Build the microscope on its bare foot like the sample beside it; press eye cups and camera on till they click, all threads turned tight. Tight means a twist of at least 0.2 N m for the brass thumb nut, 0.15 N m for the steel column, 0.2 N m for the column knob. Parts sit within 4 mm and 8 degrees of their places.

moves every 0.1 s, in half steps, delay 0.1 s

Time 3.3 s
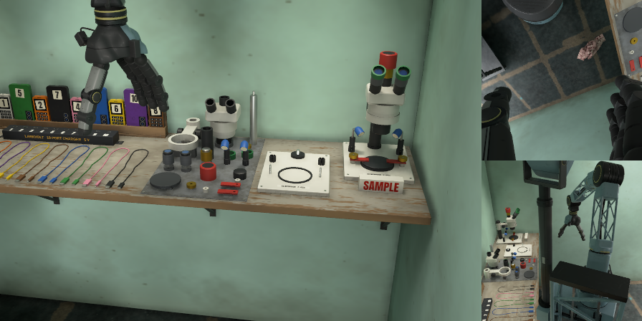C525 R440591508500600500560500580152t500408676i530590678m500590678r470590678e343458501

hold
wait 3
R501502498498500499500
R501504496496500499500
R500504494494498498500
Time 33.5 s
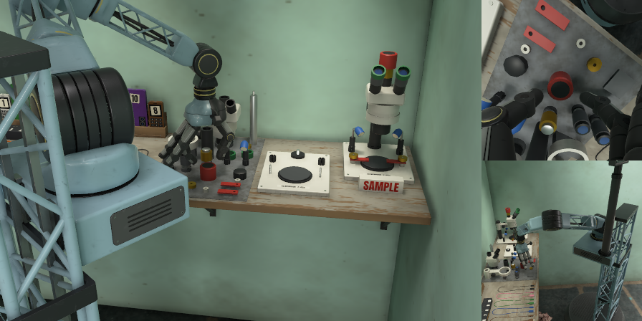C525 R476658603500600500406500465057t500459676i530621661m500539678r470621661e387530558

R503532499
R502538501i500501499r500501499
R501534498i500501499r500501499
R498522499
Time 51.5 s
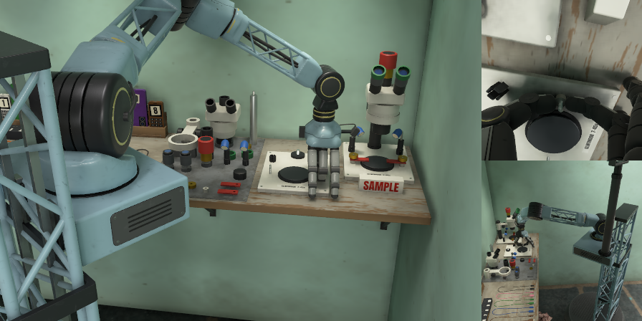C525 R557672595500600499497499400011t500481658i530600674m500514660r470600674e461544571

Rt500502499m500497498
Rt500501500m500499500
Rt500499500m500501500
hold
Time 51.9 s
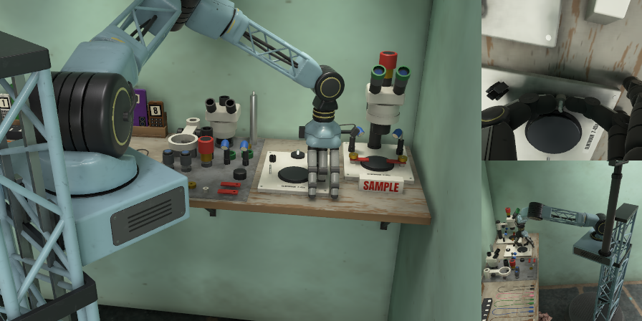C525 R557672595500600499497499400011t500481658i530600674m500515660r470600674e461544571

Rt500499500m500501500
Rt500498500
Rt500496500m500503500
Rt500493500i500508496m500508500r500508496
Rt500495500i500516490r500515491
Ri500519488m500505500r500516490
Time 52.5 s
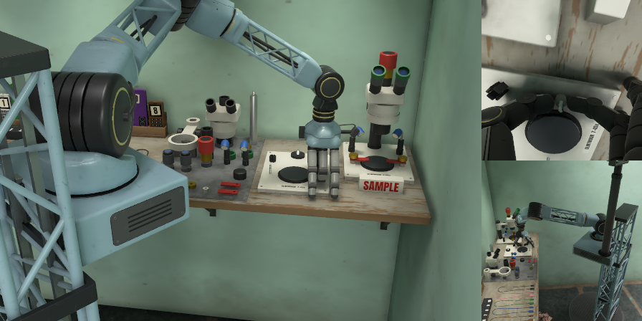C525 R557672595500600499497499400022t500475658i530604672m500521660r470605672e461544571

Ri500514490r500515489
Ri500509493r500510492
Rt500501500i500505495r500507494
Ri500504497
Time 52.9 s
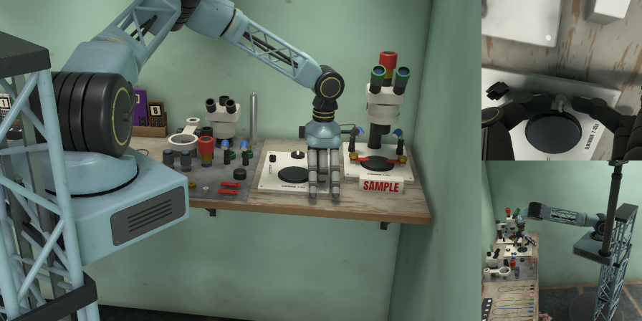C525 R557672595500600499497499400027t500473657i530620661m500524660r470621661e461544571

R501498498
R501484498e491498501
R494468498e485484499
R468454495500504500500
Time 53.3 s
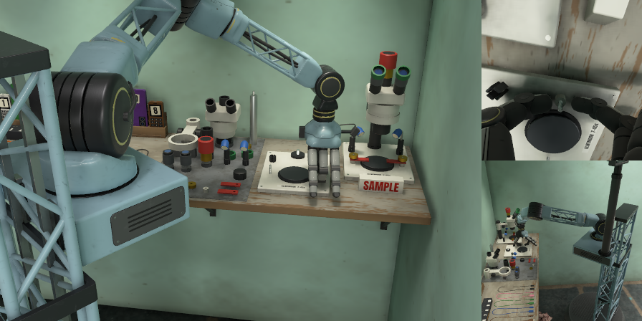C525 R557671595500600499497499400026t500474657i530625657m500524660r470624658e460544571

R436450489500506500500
R402456483500508500500
R380468477497510501500
R370482476497512501500
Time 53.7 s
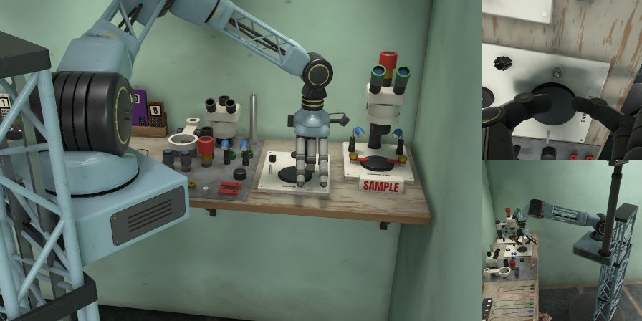C525 R543661593500600500492500400026t500475657i530624657m500524660r470624658e444531570

R369488475497512501500e388462485
R369492475500512500500e389462478
R369496475500512500500e390468475
R369498475499512502500
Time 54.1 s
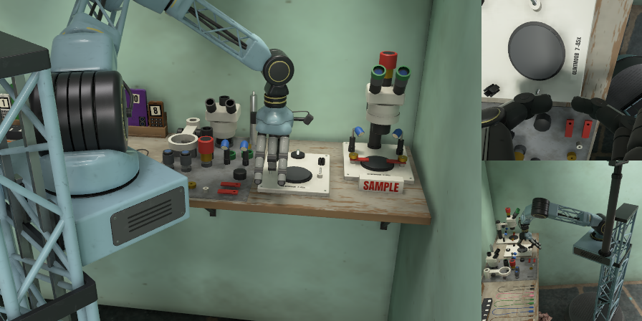C525 R520659589500600500485500401026t500475657i530624657m500524660r470624658e427525567

R369502475497512501500
R370508476497512501500
R375516475497512501500e404486465
R393528478499510502500e425496472
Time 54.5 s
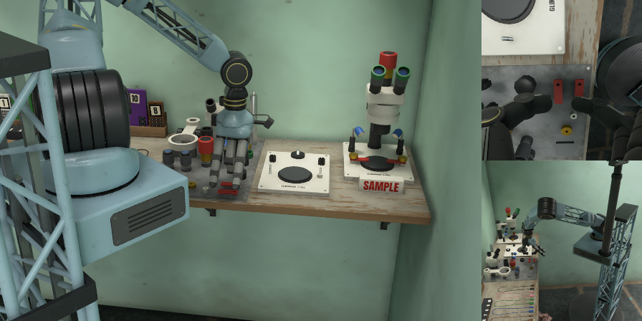C525 R491660583500600500475500403026t500475657i530624657m500524660r470624657e401518559

R417538482500506500500e442510483
R453540489500504500500
R480532497
R498518499
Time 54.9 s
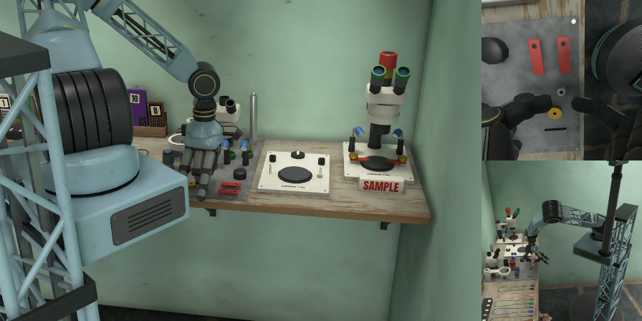C525 R477666581501600500471500404026t500475657i530624657m500524660r470624657e393520557

R500506500
hold
R500500500
hold
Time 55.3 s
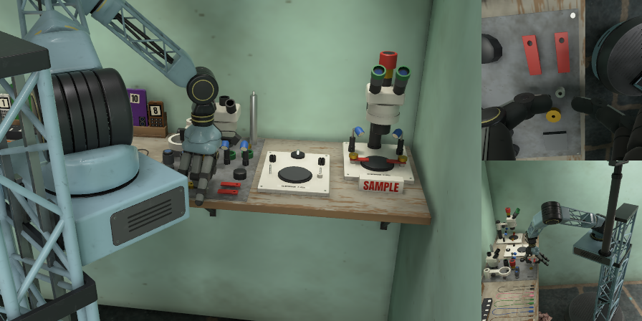C525 R476668581500600500471500404026t500475657i530624657m500524660r470624657e394521557

hold
R500514500
R502528501
R503536499
R501530498
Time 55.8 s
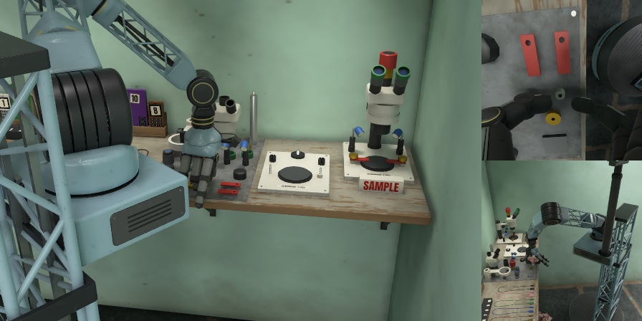C525 R476671581500600500471500404026t500475657i530624657m500524660r470624657e394523559

R498518499
R500506500
hold
hold
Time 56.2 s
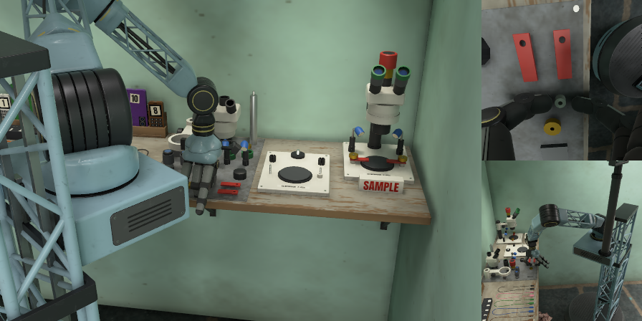C525 R476675581500600500471500404026t500475657i530624657m500524660r470624657e396525560

hold
Rt500501500m500498500
Rt500504500m500495500
hold
Rt500504500m500495500
Rt500503500m500495500
Rt500503500m500495500
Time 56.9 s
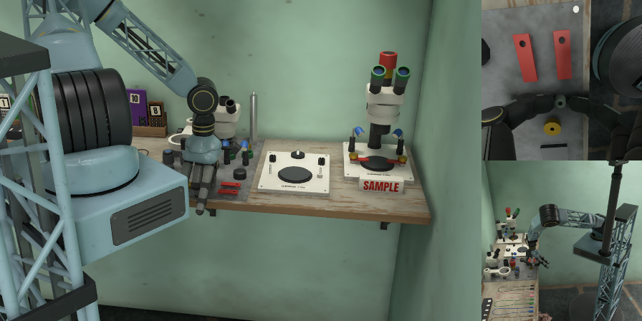C525 R476675581500600500471500404017t500478657i530624657m500518660r470624657e396525560

Rt500503500m500495500
Rt500499500m500499500
Rt500500499i500499501m500498498r500498502
Rt500501498i500495505m500496497r500493506
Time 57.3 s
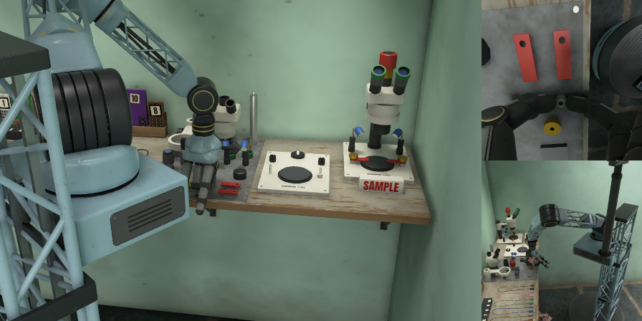C525 R476675581500600500471500404013t500479658i530624657m500515660r470624657e396525560

R502498501i500491507
R504482501t500503499i500492507m500496499r500492506
R513466505i500492506r500492506e501482492
R544450520i500492506r500492506e520482499
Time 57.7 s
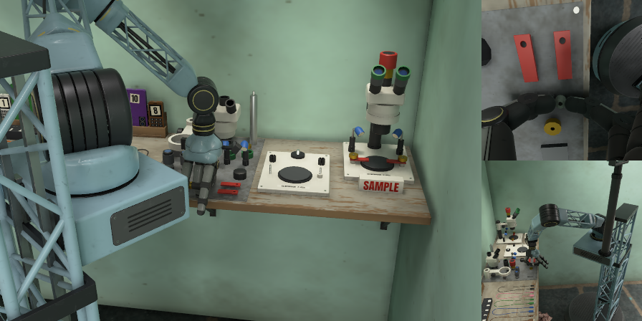C525 R477674581500600500471500404012t500479657i530617664m500514659r470617663e396525560

R580444538r500492505e546490513
R611452551t500503499i500495503m500496498r500494504e573504527
R623466554e588520534
R627480555i500497502r500495503e595532537
